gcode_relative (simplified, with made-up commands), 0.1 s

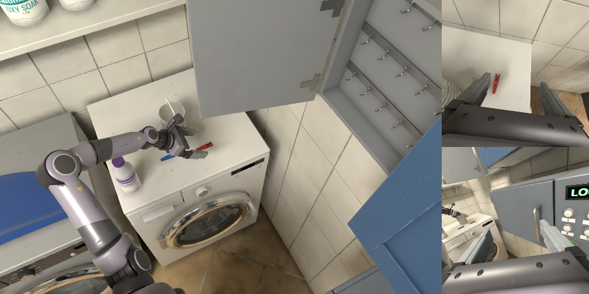R 289 -336 264, 71 70 -7, 70 -72 -5, 94. L 379 598 130, 76 -2 -65, -1 -100 2, 94. Camera 193 -30 1136, 21 49 -85, 90 -43 -2

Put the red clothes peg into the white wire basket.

T2 G91 G1 X-24.1 Y19.0 Z-17.0 A0.2 B4.8 C0.4 S94.0
